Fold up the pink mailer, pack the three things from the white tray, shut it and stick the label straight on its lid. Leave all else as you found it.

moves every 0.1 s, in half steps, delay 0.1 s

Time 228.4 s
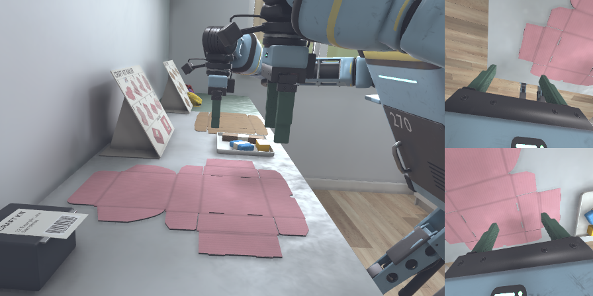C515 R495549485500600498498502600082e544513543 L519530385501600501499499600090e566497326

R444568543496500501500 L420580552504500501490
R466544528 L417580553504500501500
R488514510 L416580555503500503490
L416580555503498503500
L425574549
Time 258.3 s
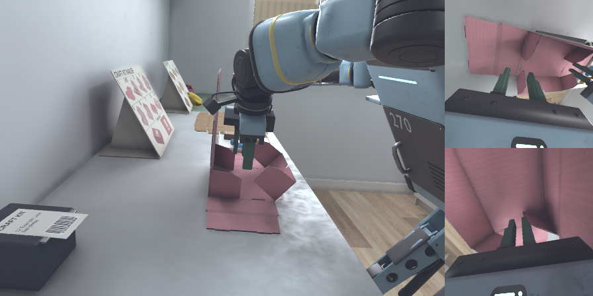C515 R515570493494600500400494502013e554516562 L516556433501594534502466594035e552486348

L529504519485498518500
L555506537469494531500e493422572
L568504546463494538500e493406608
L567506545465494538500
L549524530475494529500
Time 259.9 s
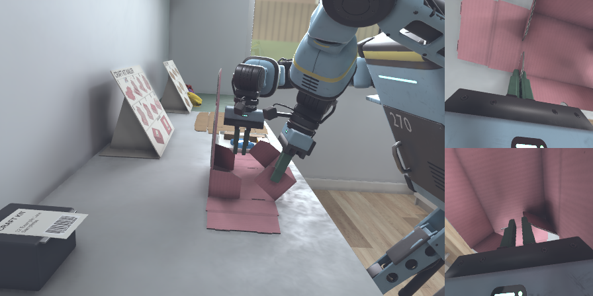C515 R515570493494600500400494502013e554516562 L534570445466594501502500600002e547472383

R485482529
R481482529
R476480530
R475478529
R475466523
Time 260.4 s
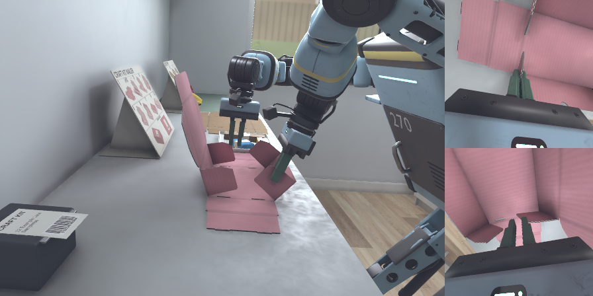C515 R510563501494600500400494502013e557513565 L534570445466594501502500600002e547472383

R480452510499500502521 L499500496
R495456483500498511500e495474496 L497500478500498500500
R512472462501498522540 L495502460
R518478451501498526500 L494500451500498500500
R518480449501498526533 L495500449500496500500e505508446
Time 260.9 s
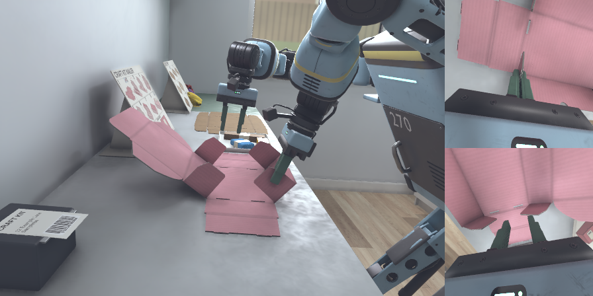C515 R508554499486599500401486501045e556508565 L533570440466594501502500600002e547472379

R518478449499498525500 L495502449e505512444
R518478449499496525529 L495502449498496499500e507514445
R518478449499496525500 L495500449e510512448
R517480453500498523500 L494500453e511514453
R510488472501500515500 L497500473498498499500e506512472
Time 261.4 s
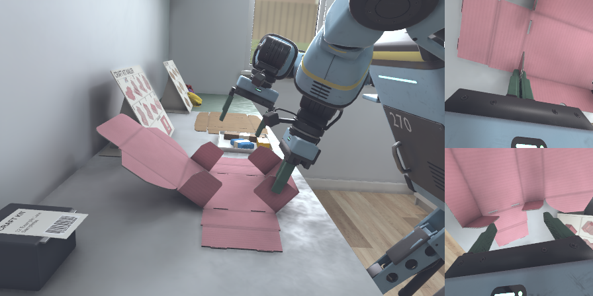C515 R514548483460592499408460499099e552506559 L532570425466594500499499600002e550475360

hold
hold
R501502503
L498500499
R498504499 L496502499499500497500
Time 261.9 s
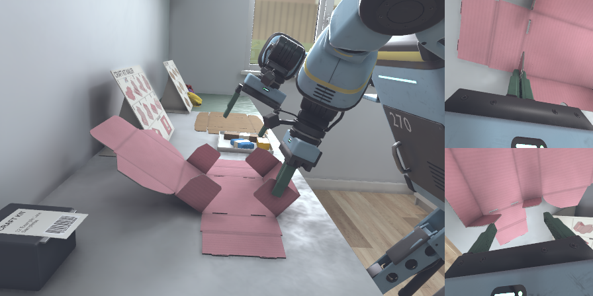C515 R515547481456590500410456499099e551506558 L532570423466594500498500600002e550476359

R491526501 L488504498499500480500
R484550503 L480506497500498460500
R487548502 L475510497499498451500
R494532500 L477512500499500449500
R500526500 L478514501499500451500
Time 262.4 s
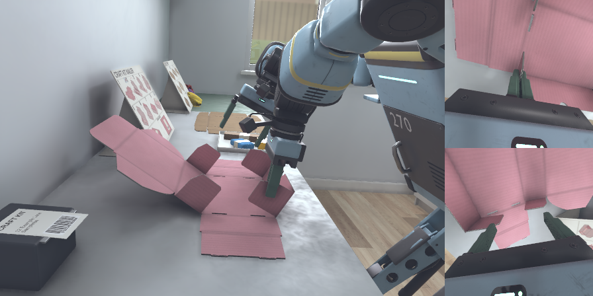C515 R513555482456590500410456499099e551510558 L528571423491600500498500600002e550479357

R500524500 L480514501499500455500
R500518500 L489510500499500472500
R500516500 L496504501499498491528
hold
hold
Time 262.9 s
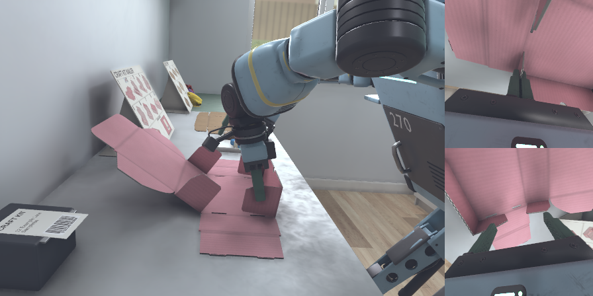C515 R512559481456590500410456499098e551513558 L524573423524597501498500600004e546489360

hold
R500512500 L498494499
R496514501 L483462500499502508500
R491516501 L466432500500502519504e514450497
L453428500501500526500
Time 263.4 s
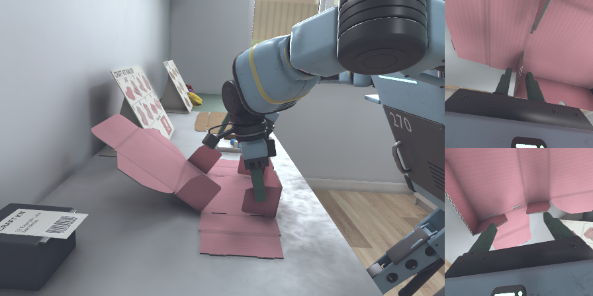C515 R512559481456590500410456499098e551513558 L523570423521598500499500600030e546487360

R500514500 L443444499499500532500
L434464500500500536500
L429482502501500539500
L428490499500500540500e506478506
L428492499500500540503
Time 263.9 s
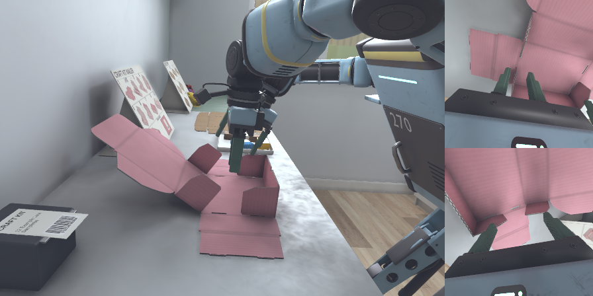C515 R511560481456590500410456499098e551513557 L507556423490600500499500600034e549477360

L427492501500500540500
L434494501499502538500
L460496500500502523500
L485498501501500509500
hold
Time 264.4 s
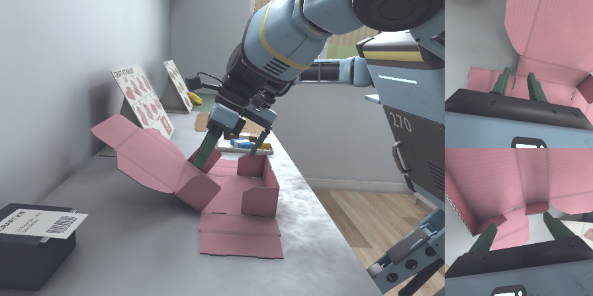C515 R511560481456590500410456499098e551513557 L490554423459591500500500600037e550475362

L500500500
hold
hold
R504516501499502496500 L498526499499500497500
R504520501500504489496 L496550499499500496500
R504522501500504487500 L496560501500502494500
